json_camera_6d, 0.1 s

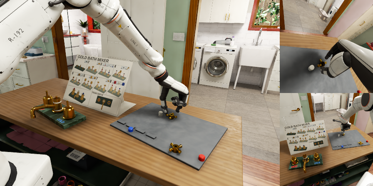R 160 83 911, -2 93 37, 95 -9 29, 23, tips 22 35 176, 21 98 178, 9 61 105, -14 57 94, -30 55 85. Base. Camera 464, 2 -93 -36
{"arm": {"position": [0.160, 0.083, 0.911], "rotation": [-0.301, -0.355, 0.885, 0.953, -0.094, 0.286], "gripper": 0.023, "thumb": [0.022, 0.035, 0.176], "index": [0.021, 0.098, 0.178], "middle": [0.009, 0.061, 0.105], "ring": [-0.014, 0.057, 0.094], "little": [-0.030, 0.055, 0.085]}, "base": [0.000, 0.000, 0.000]}

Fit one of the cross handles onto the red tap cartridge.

{"arm": {"position": [0.160, 0.085, 0.911], "rotation": [-0.322, -0.353, 0.879, 0.947, -0.101, 0.306], "gripper": 0.023, "thumb": [0.021, 0.036, 0.177], "index": [0.022, 0.098, 0.178], "middle": [0.009, 0.062, 0.106], "ring": [-0.014, 0.057, 0.094], "little": [-0.030, 0.055, 0.085]}, "base": [0.000, 0.000, 0.000]}
